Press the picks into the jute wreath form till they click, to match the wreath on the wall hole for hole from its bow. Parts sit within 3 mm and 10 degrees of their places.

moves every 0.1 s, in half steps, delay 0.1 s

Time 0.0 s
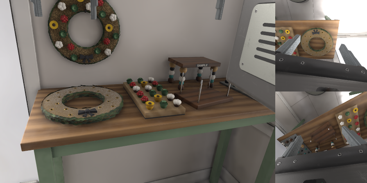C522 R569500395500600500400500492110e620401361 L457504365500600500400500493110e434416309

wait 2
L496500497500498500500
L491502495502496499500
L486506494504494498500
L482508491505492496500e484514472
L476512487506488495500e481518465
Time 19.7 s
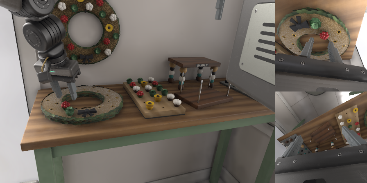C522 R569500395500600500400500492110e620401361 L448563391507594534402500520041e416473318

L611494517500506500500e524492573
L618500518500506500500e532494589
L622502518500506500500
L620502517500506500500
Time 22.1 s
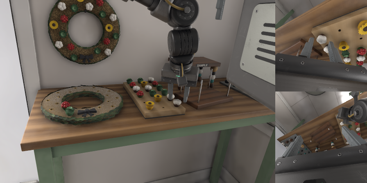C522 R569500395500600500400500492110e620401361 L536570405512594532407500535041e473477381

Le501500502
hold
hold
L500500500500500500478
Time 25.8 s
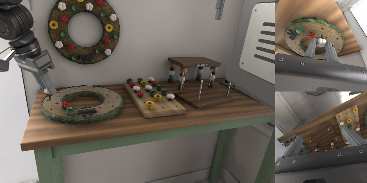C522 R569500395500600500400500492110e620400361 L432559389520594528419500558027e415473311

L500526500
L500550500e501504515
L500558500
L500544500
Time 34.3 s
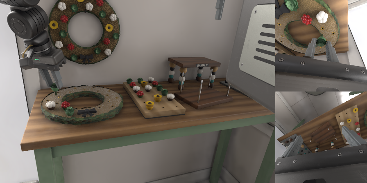C522 R569500395500600500400500492110e620401361 L432559400509594533404500527028e417472320

L500498500
L500512500
L500536500
L502554499
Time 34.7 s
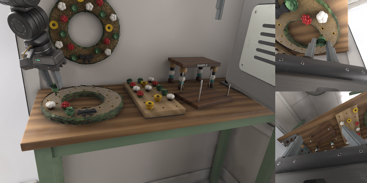C522 R569500395500600500400500492110e620401361 L432561400509594533404500527028e417473321

L500550500
L500542500
L500536500
L502528499
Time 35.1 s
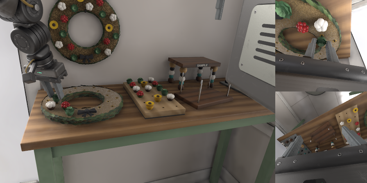C522 R569500395500600500400500492110e620401361 L432571400509594533404500527028e418476323

L500516500
L500508500
L500498500
L500492500
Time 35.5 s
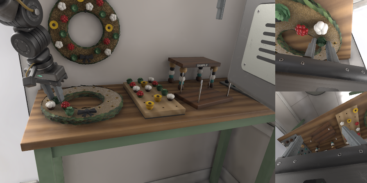C522 R569500395500600500400500492110e620401361 L432571400509594534404500527028e418476323

hold
hold
L502492499
hold
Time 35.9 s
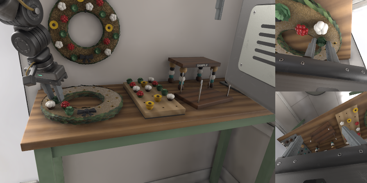C522 R569500395500600500400500492110e620401361 L432570400509594533404499527028e418476323

hold
hold
hold
L502498499
L502500499499500498510
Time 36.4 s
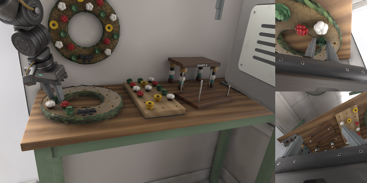C522 R569500395500600500400500492110e620401361 L432570400509594533404500527028e418476323

L502502499499500498508
hold
L502498499
L501494497
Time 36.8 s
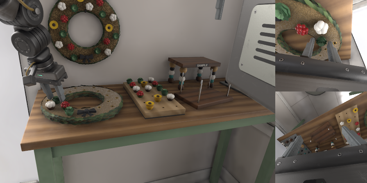C522 R569500395500600500400500492110e620401361 L432571400509594533404500527036e418476323

L499474498
L504454500500500500505
L529454499e499478494
L559468498500498500500e500484504
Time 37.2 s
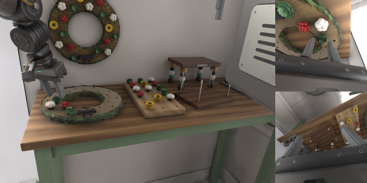C522 R569500395500600500400500492110e620401361 L433565400510594533404500527036e417474322

L589484496e507490519
L607492496500496500500e511496532
L616498496e516496541
L615500495500496500500e521496552
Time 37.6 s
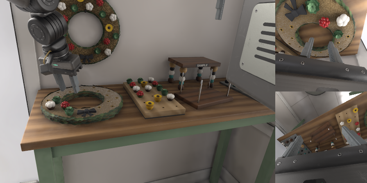C522 R569500395500600500400500492110e620401361 L452562400509594533403500525041e419472327

L615504495e527500565
L617504494500496500500e534498575
L618506496e542502582
L616504496499496498500e550500584
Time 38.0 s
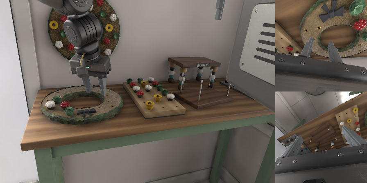C522 R569500395500600500400500492110e620400361 L472563399508594534403500523041e425472340

L615506495499496498500e559502589
L616504496e570498597
L615508495500496500500
L612506496
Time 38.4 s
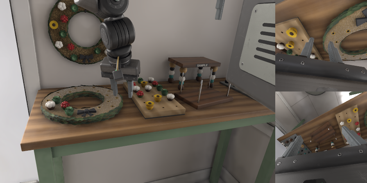C522 R569500395500600500400500492110e620401361 L497564398507594534402500520041e439472358

L593506494
L567504496500498500500
L534502497
hold
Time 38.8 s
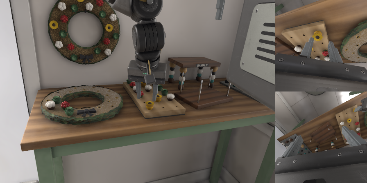C522 R569500395500600500400500492110e620401361 L510565397506594534402500519041e451473369

L500498500
hold
hold
hold
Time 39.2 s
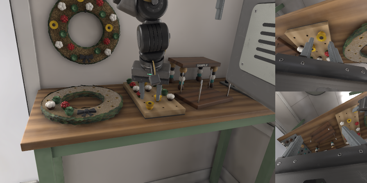C522 R569500395500600500400500492110e620401361 L511565397507594534402500519041e451473369

L500518500
L501534502
L500536500
L500524500e503514501
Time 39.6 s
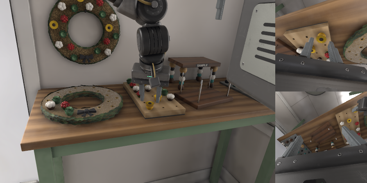C522 R569500395500600500400500492110e620401361 L511569397507594534402500519041e451477370

hold
L502504499
hold
L500500500500500500478
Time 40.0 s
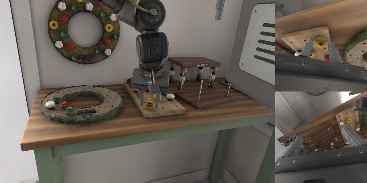C522 R569500395500600500400500492110e620401361 L511571397507594534402500519041e452477370

hold
hold
hold
hold
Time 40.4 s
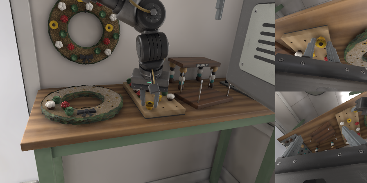C522 R569500395500600500400500492110e620401361 L511571397507594534402500519028e452477370

hold
L502494499
L502470499
L496446502
L470444503500496500500
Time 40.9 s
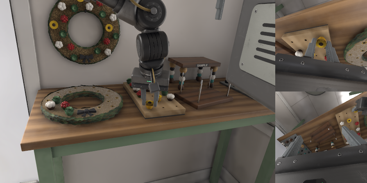C522 R569500395500600500400500492110e620401361 L511568397507594534402500519028e451474370

L440460505500490500500
L410478506500484500500e437476444
L392484511500482500500e428484431
L385488512498480501500e431490427
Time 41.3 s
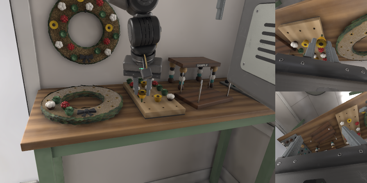C522 R569500395500600500400500492110e620401361 L496560399504594534401500510028e440469360

L385488512500480500500e434498423
L386492509500480500500e441502424
L386494509500480500500e449500427
L386494509501480502500
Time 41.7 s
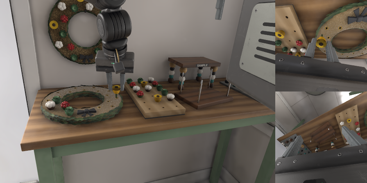C522 R569500395500600500400500492110e620400361 L477558400500594534400501499028e428468345

L385494510501480502500
L385494512500482500500
L387496511500482500500
L385498510500480500500
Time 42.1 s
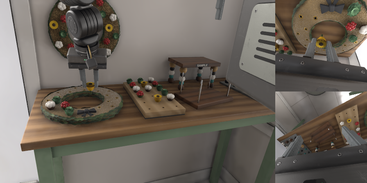C522 R569500395500600500400500492110e620401361 L455557403496594534401501486028e422469333

L386500509501480502500e485498465
L385502510501480502500
L391502509501482502500
L412506507500484500500
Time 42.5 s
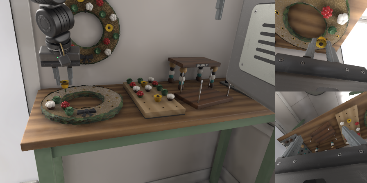C522 R569500395500600500400500492110e620401361 L433558404491594533404500473028e419470327

L436506505500488500500
L466504503
L487502502
hold
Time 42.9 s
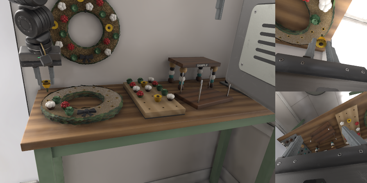C522 R569500395500600500400500492110e620401361 L422559405489594532406501467028e419471327

hold
hold
hold
L500524500
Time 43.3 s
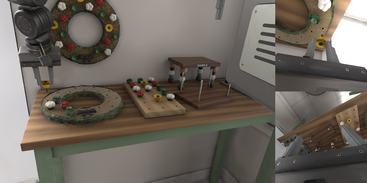C522 R569500395500600500400500492110e620401361 L422559405489594532406500467028e419471327

L500548500
L499558498
L500546500
L500538500
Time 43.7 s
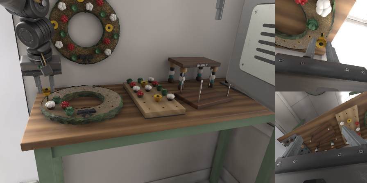C522 R569500395500600500400500492110e620401361 L422569405489594532406501467028e420475329

L502532499
L502522499
hold
L500502500
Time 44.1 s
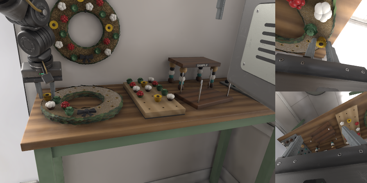C522 R570500394500600500400500492110e620401361 L422571405488593534406500467028e420476329

L500492500e500488504
L500490500
hold
hold
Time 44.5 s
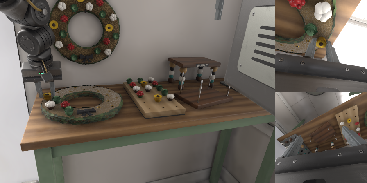C522 R569500395500600500400500492110e620401361 L422571406489594532405500467028e420475330

hold
hold
hold
L502500499
